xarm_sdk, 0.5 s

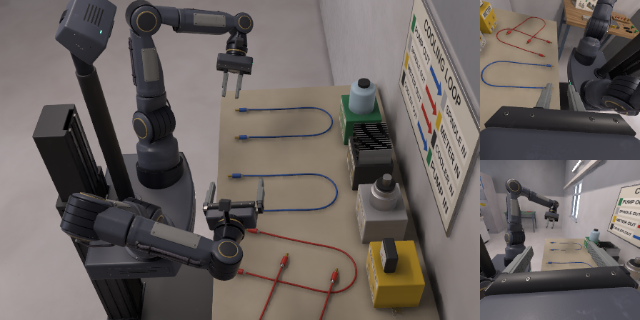R 344 -249 368, 10 99 -7, 99 -9 14, 110. L 316 226 272, -18 -76 -62, -98 10 15, 30. Base. Camera 415 -1143 1386, -4 69 -72, 100 0 -6
right.set_servo_cartesian([343.6, -248.9, 368.0, 117.5, -81.2, 146.9])
right.set_gripper_position(850)
left.set_servo_cartesian([316.4, 226.0, 271.5, 166.1, -50.3, -85.1])
left.set_gripper_position(235)
base.move(0.0, 0.0, 0.0)

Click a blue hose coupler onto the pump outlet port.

right.set_servo_cartesian([343.8, -249.1, 367.9, 117.3, -81.2, 147.1])
left.set_servo_cartesian([320.1, 191.0, 221.3, 170.9, -43.3, -109.5])
base.move(0.1, 0.1, 0.0)
